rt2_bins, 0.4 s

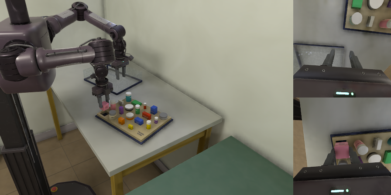R 356 81 86, 0 0 -100, 78 63 0, 38. L 471 302 147, 0 0 -100, -76 -65 0, 44. Base. Camera 392 -1016 771, 16 84 -51, 98 -18 2

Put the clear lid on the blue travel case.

0 128 129 111 128 128 128 177 114 201 135 128 128 128 154 128 128 128
